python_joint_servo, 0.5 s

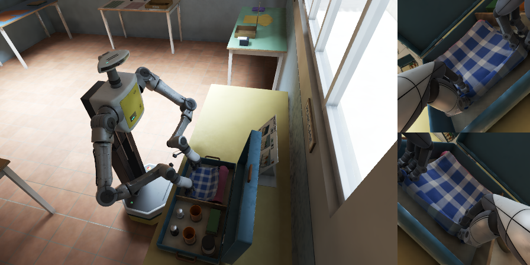R joints 15 54 -47 119 21 -63 51, 528 -274 39, -7 -1 -100, 98 19 -7, 0, tips 18 46 134, 27 60 137, 7 63 134, -11 56 131. L joints 51 16 -85 101 17 -84 91, 524 -96 39, -7 2 -100, -99 15 7, 0, tips 18 -46 133, 27 -59 134, 5 -58 135, -11 -53 132. Torso joints 832. Base. Camera 856 -967 1326, -22 67 -71, 96 26 -5
right.servo_j([0.264, 0.937, -0.817, 2.083, 0.366, -1.105, 0.894])
right.gripper.move(0.000)
right.move_thumb(0.018, 0.046, 0.134)
right.move_index(0.027, 0.060, 0.137)
right.move_middle(0.007, 0.063, 0.134)
right.move_ring(-0.011, 0.056, 0.131)
left.servo_j([0.895, 0.284, -1.484, 1.761, 0.296, -1.468, 1.591])
left.gripper.move(0.000)
left.move_thumb(0.018, -0.046, 0.133)
left.move_index(0.027, -0.059, 0.134)
left.move_middle(0.005, -0.058, 0.135)
left.move_ring(-0.011, -0.053, 0.132)
torso.move(0.832)
base.move(0.000, 0.000, 0.000)

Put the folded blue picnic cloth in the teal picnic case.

right.servo_j([0.261, 0.938, -0.818, 2.084, 0.365, -1.103, 0.893])
right.gripper.move(0.033)
right.move_thumb(0.014, 0.026, 0.134)
right.move_index(0.024, 0.075, 0.135)
right.move_middle(0.006, 0.074, 0.135)
right.move_ring(-0.011, 0.074, 0.132)
left.servo_j([0.895, 0.283, -1.482, 1.762, 0.304, -1.471, 1.588])
left.gripper.move(0.033)
left.move_thumb(0.014, -0.026, 0.134)
left.move_index(0.025, -0.074, 0.135)
left.move_middle(0.006, -0.074, 0.135)
left.move_ring(-0.011, -0.074, 0.131)
